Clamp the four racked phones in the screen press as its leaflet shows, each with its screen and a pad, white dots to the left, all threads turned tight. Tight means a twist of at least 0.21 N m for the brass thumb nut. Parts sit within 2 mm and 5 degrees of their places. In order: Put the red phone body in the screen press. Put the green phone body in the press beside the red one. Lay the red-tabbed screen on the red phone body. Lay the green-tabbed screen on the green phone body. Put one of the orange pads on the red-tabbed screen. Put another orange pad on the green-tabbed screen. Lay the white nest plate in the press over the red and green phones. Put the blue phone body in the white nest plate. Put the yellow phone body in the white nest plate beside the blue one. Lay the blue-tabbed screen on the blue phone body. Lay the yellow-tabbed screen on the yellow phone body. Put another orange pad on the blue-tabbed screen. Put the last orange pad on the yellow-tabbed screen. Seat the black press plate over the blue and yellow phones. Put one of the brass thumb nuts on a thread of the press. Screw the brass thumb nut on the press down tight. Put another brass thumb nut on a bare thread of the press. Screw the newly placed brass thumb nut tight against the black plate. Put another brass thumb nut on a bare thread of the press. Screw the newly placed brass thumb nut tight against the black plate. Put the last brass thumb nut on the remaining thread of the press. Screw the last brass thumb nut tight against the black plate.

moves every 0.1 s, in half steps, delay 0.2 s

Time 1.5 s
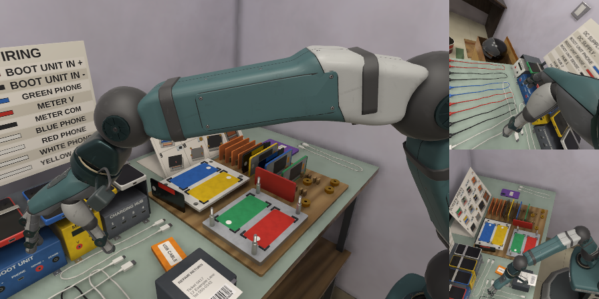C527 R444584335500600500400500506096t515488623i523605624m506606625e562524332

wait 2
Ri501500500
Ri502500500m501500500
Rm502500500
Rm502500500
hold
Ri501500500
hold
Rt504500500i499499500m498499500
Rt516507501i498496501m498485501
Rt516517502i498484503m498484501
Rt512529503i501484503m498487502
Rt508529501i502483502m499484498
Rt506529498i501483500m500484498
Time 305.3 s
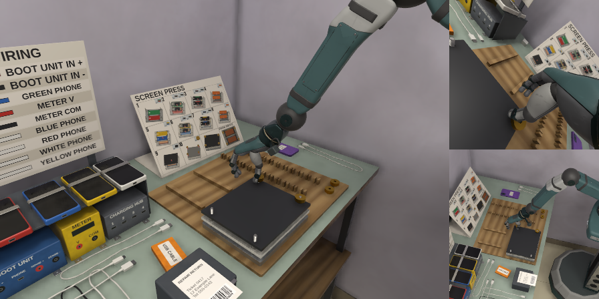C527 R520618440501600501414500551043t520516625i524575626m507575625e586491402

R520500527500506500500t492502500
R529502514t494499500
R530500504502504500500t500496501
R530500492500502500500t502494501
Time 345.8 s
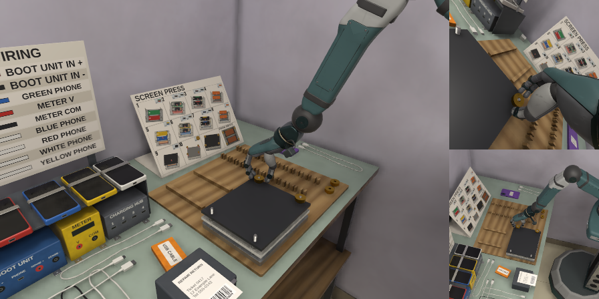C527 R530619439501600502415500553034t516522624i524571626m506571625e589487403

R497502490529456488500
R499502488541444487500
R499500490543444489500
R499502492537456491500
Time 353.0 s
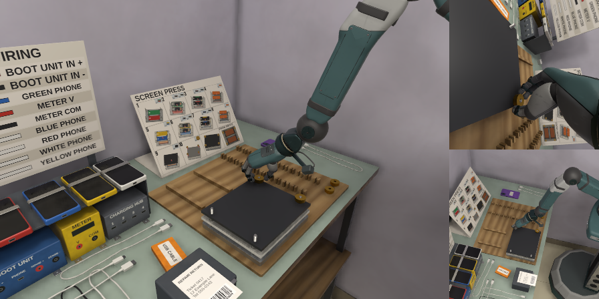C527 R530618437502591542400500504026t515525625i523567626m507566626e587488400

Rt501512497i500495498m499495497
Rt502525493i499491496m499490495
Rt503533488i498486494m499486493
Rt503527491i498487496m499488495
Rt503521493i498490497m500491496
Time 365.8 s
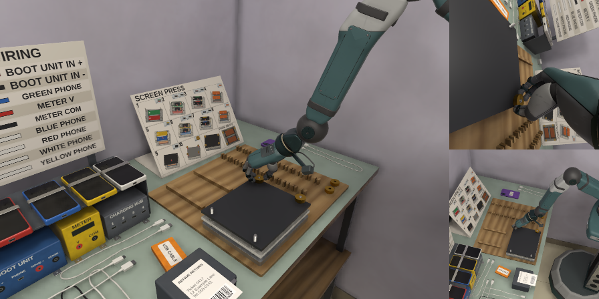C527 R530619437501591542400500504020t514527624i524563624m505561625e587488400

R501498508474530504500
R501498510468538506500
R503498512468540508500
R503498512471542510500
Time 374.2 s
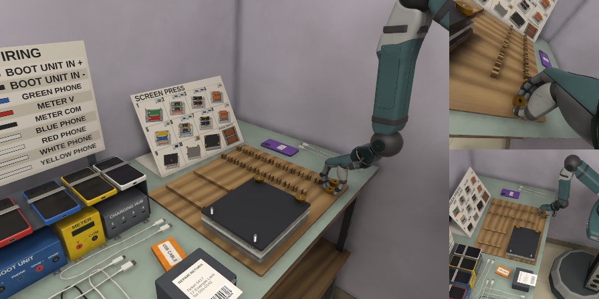C527 R588633445489599495458500591024t515525624i524563625m506563625e607493426

R478414477500492500500t501509498i499494499m500495499
R457418455500482500500t501511498m500495499
R433440432498474498500t501512497i499493498m500494498
R416462418498468500500t501513497
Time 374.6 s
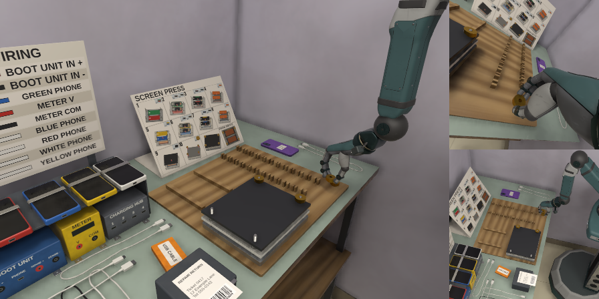C527 R585618442489599495455499589023t515525624i524563625m507562625e610481418

R408474410498464500500
R405478404500464500500
R403478402498464502500
R403480402498464502500
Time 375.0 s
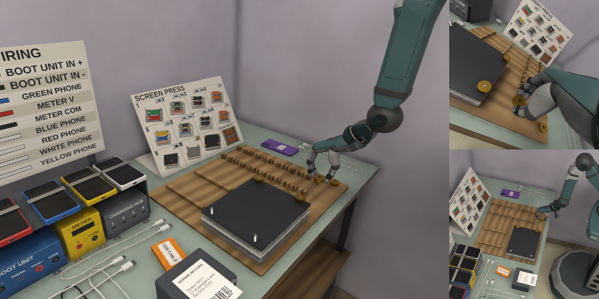C527 R569611426492599493435500576022t515525624i524563625m507562625e606472403

R401480403498466500500
R403478400498466500500
R403478400498468502500
R403478400498470502500
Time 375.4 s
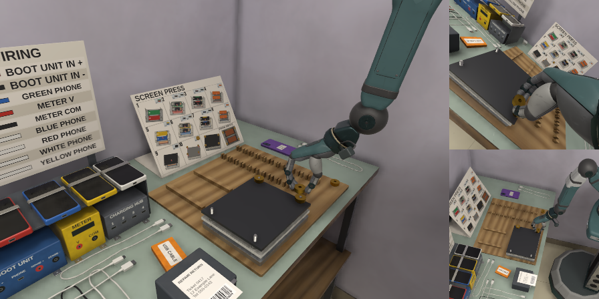C527 R550606407494599491419500558022t515525624i524563625m507562625e599469390

R403480402498472502500
R411492408498474502500
R424518419498478500500
R446544440498486500500
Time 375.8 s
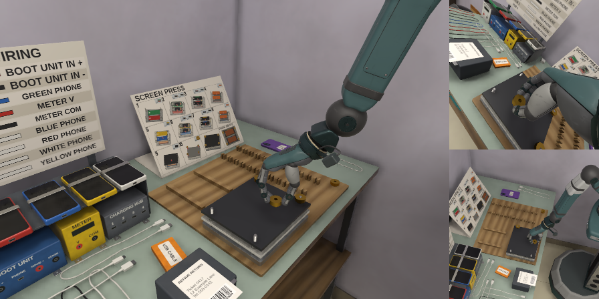C527 R531602388495599489408500540022t515525624i524563625m507562625e595469378

R468560466498492502500
R487550485
R498526494
hold
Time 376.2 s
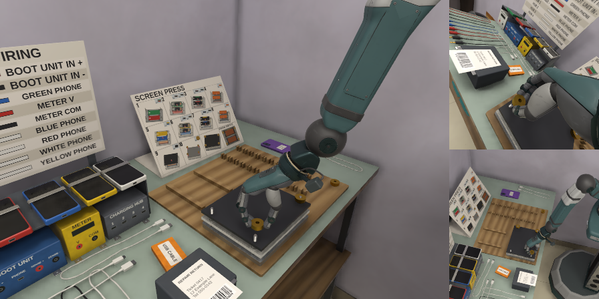C527 R522611378497599488405500531022t515525624i524563625m507562625e586476373

hold
hold
R498504502500500500500
R498508504
R498510502
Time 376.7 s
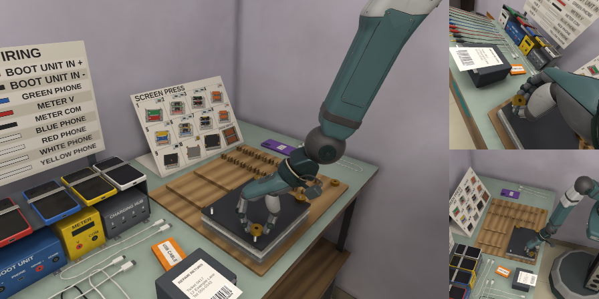C527 R522613378496599488405500531022t515525624i524563625m507562625e584479373

R500510502
R500512500
R500512500
R500514500496506500500
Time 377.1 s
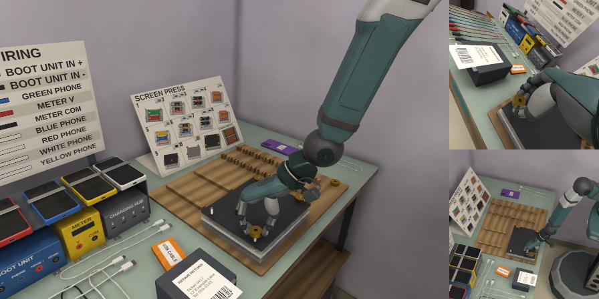C527 R521615378496599488405500531022t515525624i524563625m507562625e583481374

R502512502492512503500
R502506504482524507500
R504502504477534512500
R506504506473538514500
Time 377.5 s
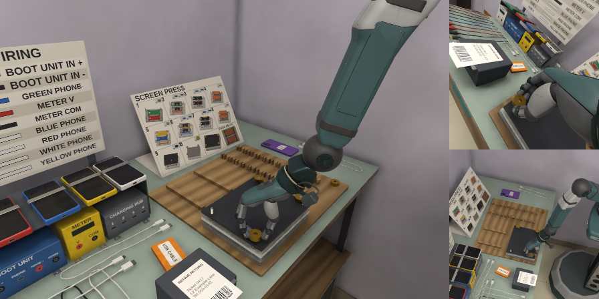C527 R521618378495599486406500535022t515525624i524562625m507562625e581483374

R506504506477532514500t503513497m499495498
R504504504485520509500
R502502502494508504500
hold
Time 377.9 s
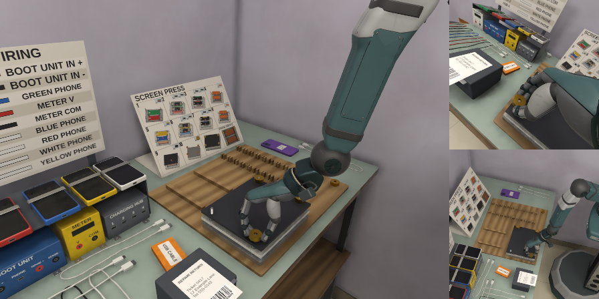C527 R522618378481594472417500556022t515525624i524563625m507562624e580484376

hold
Rt501510498i499495499m500497500
Rt500503500i500498500m500499500
Rt500499500i500501500m500501500
Rt500497500i500503500m500503500
Rt500495500i500505500m500505500
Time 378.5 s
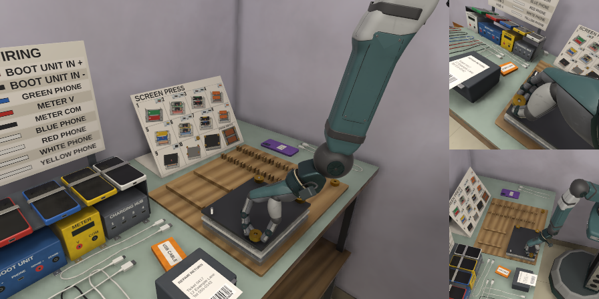C527 R522618379478593471419500559023t516524624i525563626m506562625e580485376

Rt499492499i500511499m500512500
Rt499497500i499508500m500510501
hold
hold
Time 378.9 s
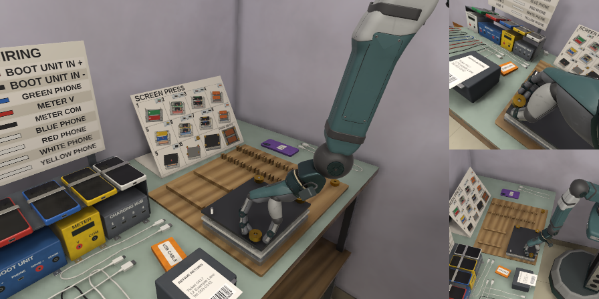C527 R522618378478593471419500559038t516518624i524572625m506571625e580485376

Rt500501500
R498500498504496498500
R496500496516480495500
R496498494527466490500
R493498492535454486500
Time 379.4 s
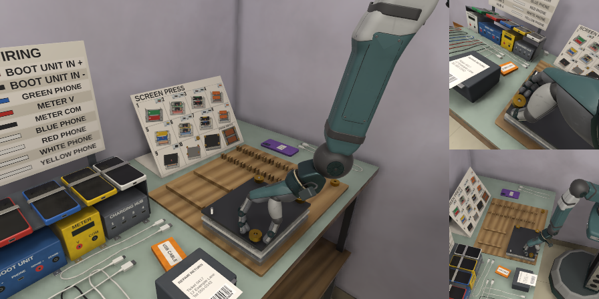C527 R522618378479593471419500558040t515519624i524574626m506574625e580485376

R493498490537448483500
R495500490535450486500
R495500492529458488500
R498500496518474493500
